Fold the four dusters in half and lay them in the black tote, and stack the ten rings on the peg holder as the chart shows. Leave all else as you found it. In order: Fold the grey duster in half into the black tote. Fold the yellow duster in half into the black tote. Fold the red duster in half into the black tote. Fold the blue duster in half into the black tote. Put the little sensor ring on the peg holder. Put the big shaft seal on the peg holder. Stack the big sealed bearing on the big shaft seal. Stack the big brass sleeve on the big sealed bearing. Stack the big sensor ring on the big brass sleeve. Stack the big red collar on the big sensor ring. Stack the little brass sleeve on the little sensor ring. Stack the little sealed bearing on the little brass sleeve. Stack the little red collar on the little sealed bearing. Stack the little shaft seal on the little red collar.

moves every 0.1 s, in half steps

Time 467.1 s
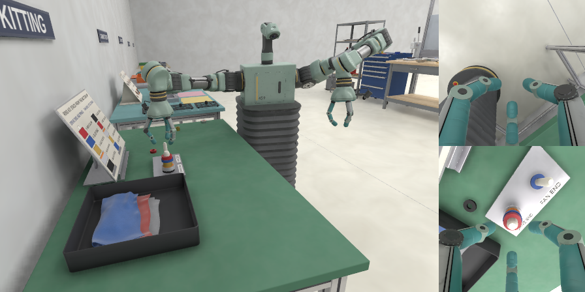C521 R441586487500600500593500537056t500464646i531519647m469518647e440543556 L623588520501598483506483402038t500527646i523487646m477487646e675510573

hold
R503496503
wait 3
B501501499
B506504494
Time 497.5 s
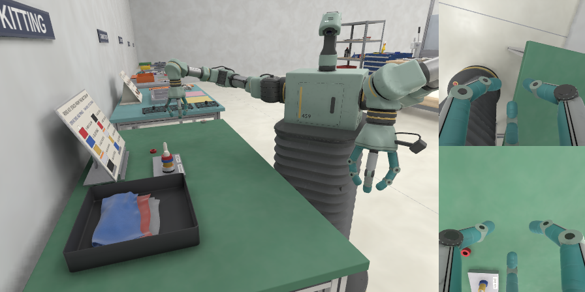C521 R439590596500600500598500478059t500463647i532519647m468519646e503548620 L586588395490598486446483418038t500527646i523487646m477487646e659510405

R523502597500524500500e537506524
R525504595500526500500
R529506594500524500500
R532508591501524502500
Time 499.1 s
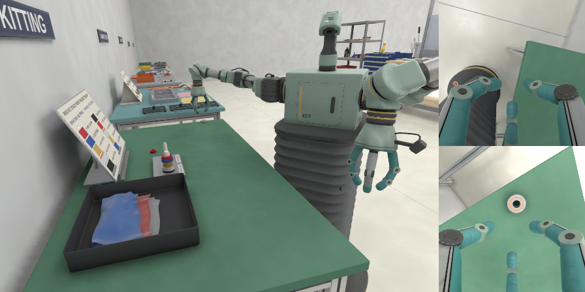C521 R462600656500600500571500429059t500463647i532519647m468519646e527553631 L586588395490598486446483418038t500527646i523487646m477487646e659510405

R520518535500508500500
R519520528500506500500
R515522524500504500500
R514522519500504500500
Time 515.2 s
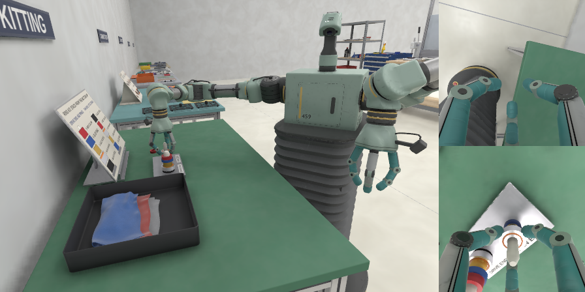C521 R434608512500600500589500545033t500477646i521513646m476514646e467558574 L586588394490598486446483418038t500527646i523487646m477487646e659510405

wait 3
R503498500t499508497i489493495m513494495
Rt500503499i495497498m505497498
Rt500499500i501500500m499500500
Rt500498500i501501500m498501500
Rt500497500i502501500m498501500
Rt500496500i503502500m497502500
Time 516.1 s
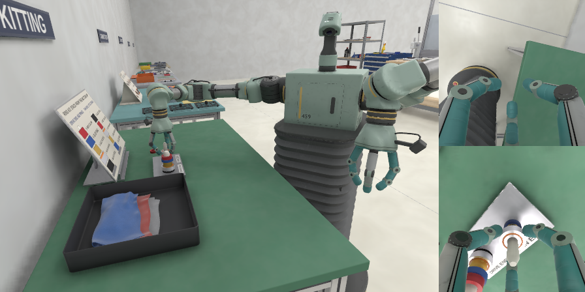C521 R434608512500600500589500545038t500475646i522514646m474515646e467558574 L586588395491598486446483418038t500527646i523487646m477487646e659510405

Rt500492500i507504500m494503500
R504496502t500493500i506503500m496503500
Rt500495500m499501500
hold
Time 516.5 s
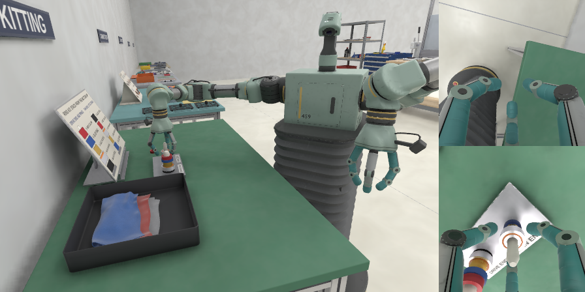C521 R434608512500600500589500545052t500467647i529517646m470518646e467558574 L586588395491598486446483418038t500527646i523487646m477487646e659510405

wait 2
R503494500
R503492500
R503488500
R503486500
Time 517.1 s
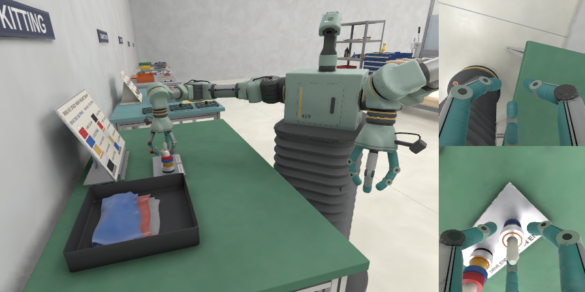C521 R434607512500600500589500545052t500466647i529517646m470517646e467557574 L586588395491598486446483418038t500527646i523487646m477487646e659510405

R503482500
R503476500
R503470500
R501466502
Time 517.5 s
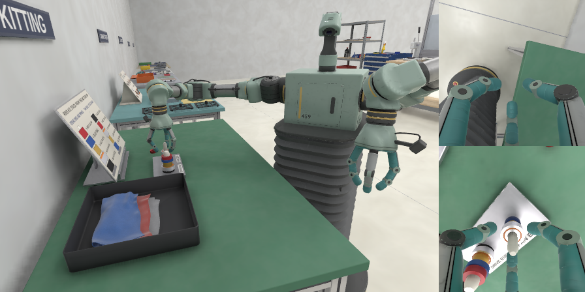C521 R434603512500600500589500545052t500466647i529517646m470517646e467557574 L586588395491598486446483418038t500527646i523487646m477487646e659510405

R503462503
R503460503
R503458503
R501460504
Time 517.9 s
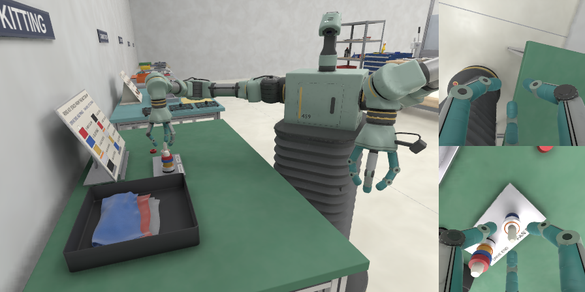C521 R434597512500600500589500545052t500466647i529517646m470517646e466555573 L586588395491598486446483418038t500527646i523487646m477487646e659510405

R498462507
R497468508
R498474507
R500480506
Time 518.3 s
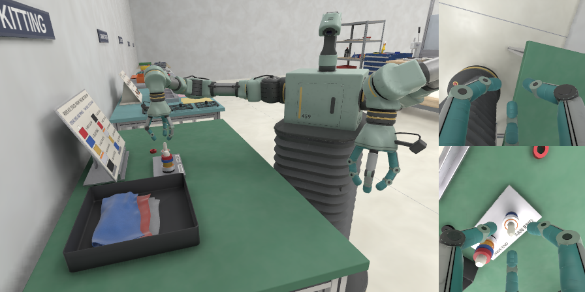C521 R433591513500600500589500545052t500466647i529517646m470517646e466553573 L586588395491598486446483418038t500527646i523487646m477487646e659510405

R500486506
R501490504
hold
hold
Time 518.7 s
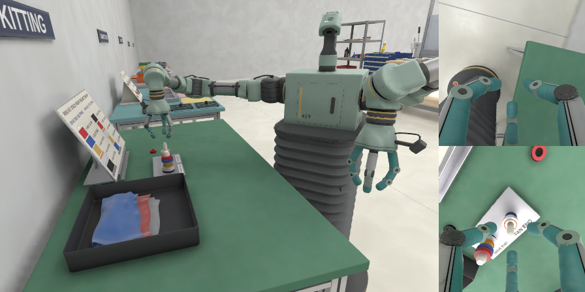C521 R433590514500600500589500545052t500466647i529517646m470517646e466553573 L586588395491598486446483418038t500527646i523487646m477487646e659510405

hold
R498496507
R493498517500502500500
R485498529
R479500537500502500500
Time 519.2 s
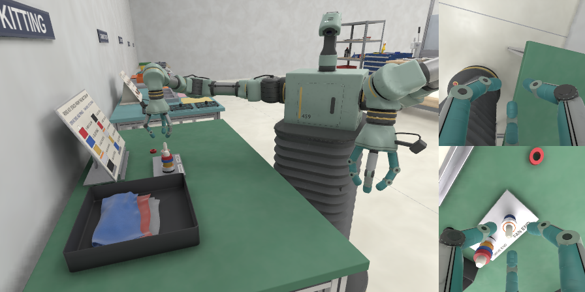C521 R431590517500600500590500545052t500466647i529517646m470517646e467552574 L586588394491599486446483418038t500527646i523487646m477487646e659510405

R473500548500504500500
R468500555
R465502557500504500500
R466506556500504500500
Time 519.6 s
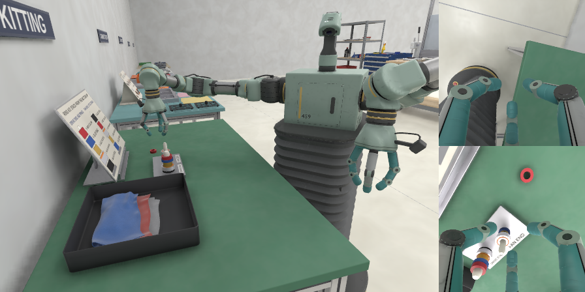C521 R425590526500600500590500543052t500466647i529517646m470517646e468552578 L586588395490598486446483418038t500527646i523487646m477487646e659510405

R468510552501506502500
R470514550
R471518546501504502500
R474522544500506500500
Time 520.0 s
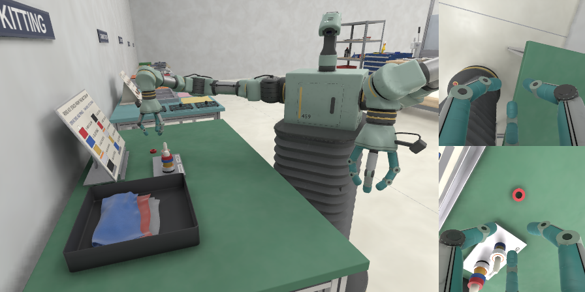C521 R419593535500600500592500540052t500466647i529517646m470517646e469552581 L586588395490598486446483418038t500527646i523487646m477487646e659510405

R476524539
R478524535498504501500
R481526530
R484528524501502502500
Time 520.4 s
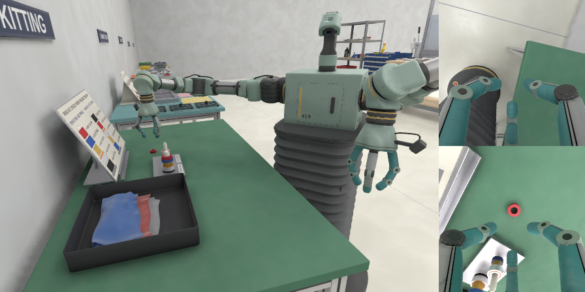C521 R414599542500600500593500537052t500466647i529517646m470517646e470553583 L586588395491598486446483418038t500527646i523487646m477487646e659510405

R489528518
R494528511
R497528508
R498526507
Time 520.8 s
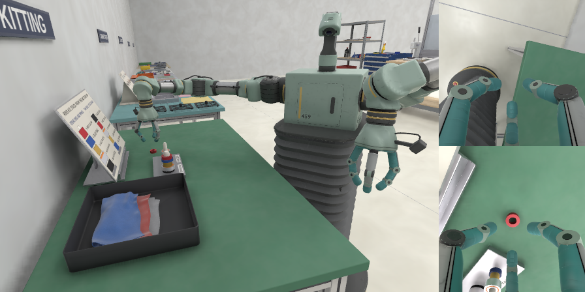C521 R412605545500600501593500537052t500466647i529517646m470517646e470554583 L586588394491598486446483418038t500527646i523487646m477487646e659511405

R500522506
R501516504
R504512502
R504506502
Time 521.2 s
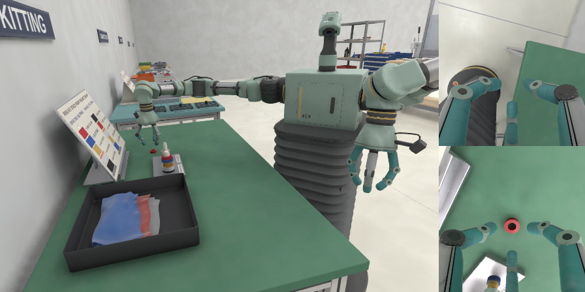C521 R412609545500600501593500537052t500466647i529517646m470517646e471554584 L586588395491598486446483418038t500527646i523487646m477487646e659510405

R503502500
hold
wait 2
R503498500
R503502500
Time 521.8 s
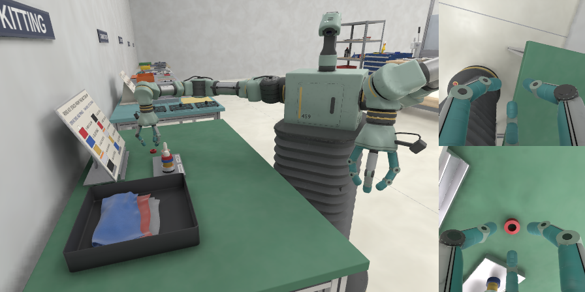C521 R412610545500600501593500537052t500466647i529517646m470517646e471554584 L586588395491598486446483418038t500527646i523487646m477487646e659510405

R503506500
R503508500
R503512500498500501500
R503514500
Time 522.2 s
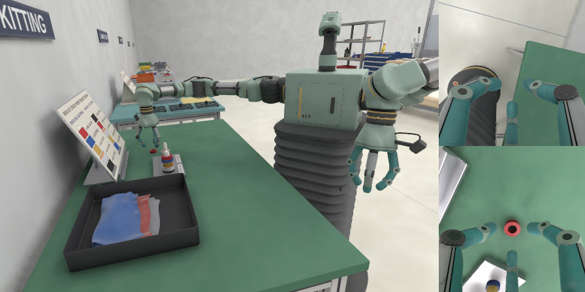C521 R411612545500600500593500537052t500466647i529517646m470517646e471555584 L586588395491598486446483418038t500527646i523487646m477487646e659510405

R503516500
R503516500
R503516500
R503514500
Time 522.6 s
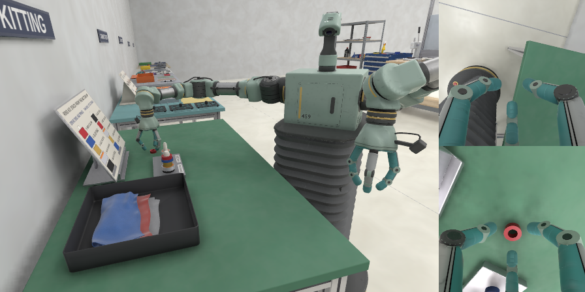C521 R411615545500600500593500537052t500466647i529517646m470517646e471555584 L586588395491598486446483418038t500527646i523487646m477487646e659510405

R503512500
R503508500
R503506500
R503504500
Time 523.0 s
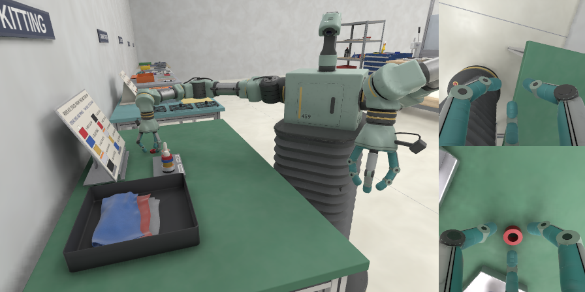C521 R411618545500600500593500537052t500466647i529517646m470517646e471555584 L586588395491598486446483418038t500527646i523487646m477487646e659510405

R503502500
R503502500
hold
hold
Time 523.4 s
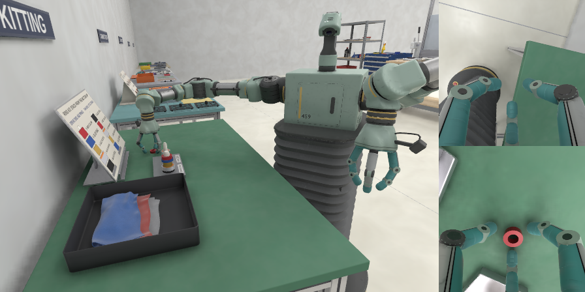C521 R411619545500600500593500537052t500466647i529517646m470517646e471556584 L586588395491598486446483418038t500527646i523487646m477487646e659510405

hold
Rt500504500i497498500m503498500
Rt500505500i496497500m504497500
Rt500505500
Rt500505500i496497500m504498500
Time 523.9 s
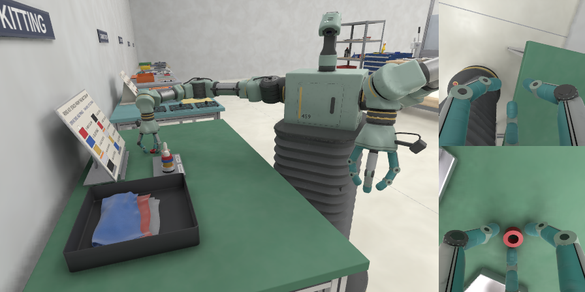C521 R411619545500600500593500537043t500471647i526515646m474515646e471556584 L586588395491598486446483418038t500527646i523487646m477487646e659510405

Rt500505500i496498500m504498500
Rt500505500i496498500m504498500
Rt500505500i496498500m504498500
Rt500505500i496498500m504498500
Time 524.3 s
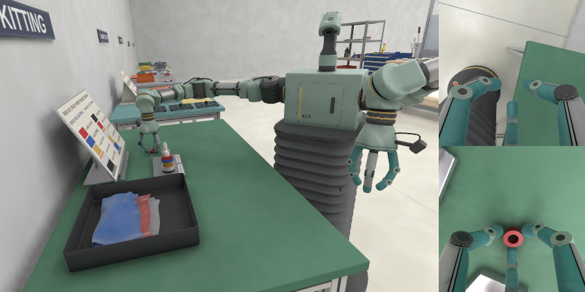C521 R411619545500600500593500537033t500477646i521513646m478513646e471556584 L586588395491598486446483418038t500527646i523487646m477487646e659510405

Rt500505500i496498500m504498500
Rt500505500i496497500m504497500
Rt500501499i498499499m502499499
Rt500504498i494497497m506497497
